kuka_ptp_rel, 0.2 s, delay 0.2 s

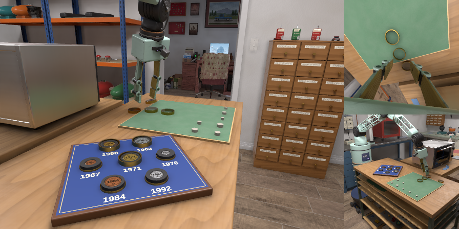R joints -3 63 61 16 45 111, 1108 131 944, 19 20 -96, -88 47 -8, 66. Torso joints 219. Base. Camera 291 -255 1155, 90 29 -31, 32 -95 2

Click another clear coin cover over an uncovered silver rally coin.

PTP_REL {A1 -0.99, A2 4.64, A3 -10.32, A4 -2.61, A5 2.42, A6 9.10}
